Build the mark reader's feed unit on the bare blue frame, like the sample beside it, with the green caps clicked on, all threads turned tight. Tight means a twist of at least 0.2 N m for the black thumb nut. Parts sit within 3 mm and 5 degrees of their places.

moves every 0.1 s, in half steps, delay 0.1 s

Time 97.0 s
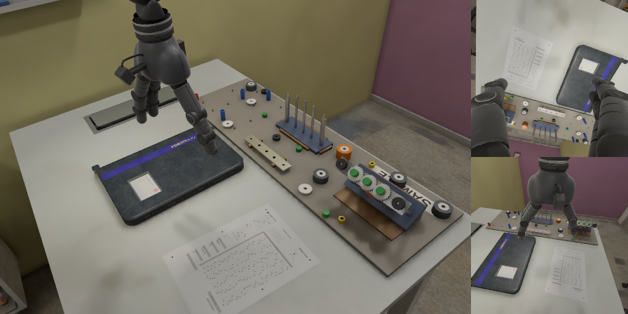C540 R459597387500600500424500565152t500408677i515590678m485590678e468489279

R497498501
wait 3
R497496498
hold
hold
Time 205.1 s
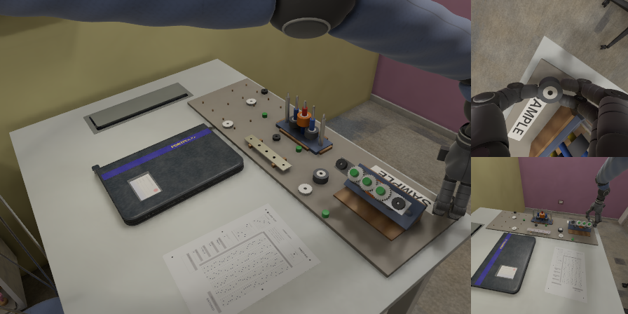C540 R607661395500600499454499411033t500471658i515526660m485526660e512526359

R447456552500510500500
R436464565499512502500
R431466572501514503500
R432466570501514503500
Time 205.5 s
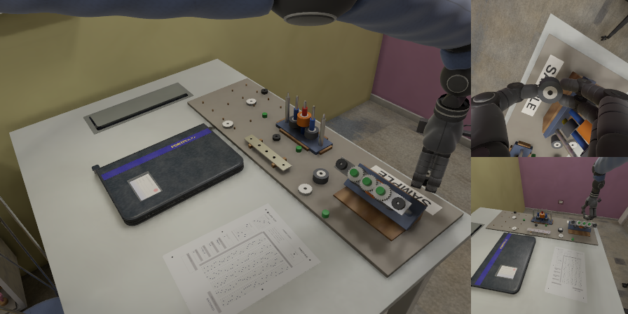C540 R594652409500600499447499416033t500471658i515526660m485526660e512521351

R432466570499514502500
R430466573499514502500
R430468573501514503500
R432470570501514503500
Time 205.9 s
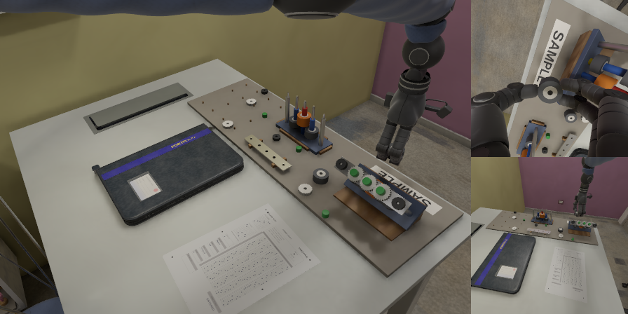C540 R580645425499600499438498422033t500471658i515526660m485526660e512519350

R432472570502514501500
R431472572502514501500
R432472574499514502500
R432474574499514502500
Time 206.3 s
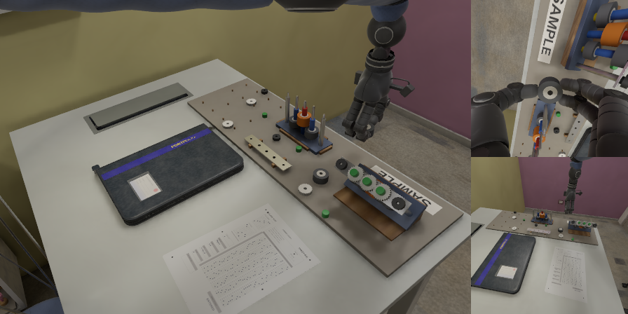C540 R565640441499600499429499429033t500471658i515526660m485526660e512518354

R433476572502514501500
R432478570502514501500
R430482573499514502500e500490557
R430490573499514502500e500488566
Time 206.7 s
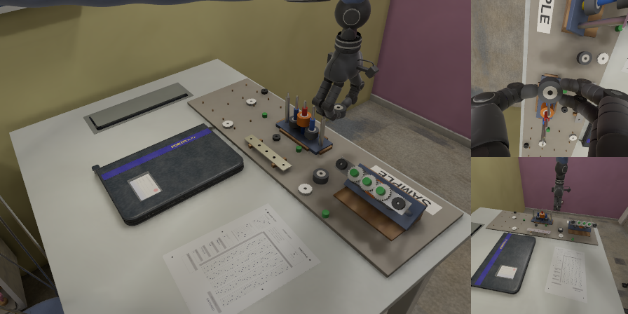C540 R550636457499600499422499437033t500471658i515526660m485526660e512517362

R441494565500512500500
R455504545502508501500
R472506522502504501500
R489500506
